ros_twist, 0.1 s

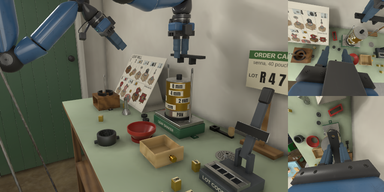R 672 38 297, 0 0 -100, 100 0 0, 25. L 470 181 336, 67 -5 -74, -9 -100 -1, 44. Base. Camera 147 -641 361, 45 85 -27, 88 -47 -2

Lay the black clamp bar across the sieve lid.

right_twist: {linear: {x: -0.033, y: -0.001, z: -0.013}, angular: {x: 0.00, y: 0.00, z: -0.04}}
right_gripper: {position: 0.000}
left_twist: {linear: {x: 0.000, y: 0.000, z: 0.000}, angular: {x: 0.00, y: 0.00, z: 0.00}}
left_gripper: {position: 0.044}
cmd_vel: {linear: {x: 0.000, y: 0.000}, angular: {z: 0.00}}
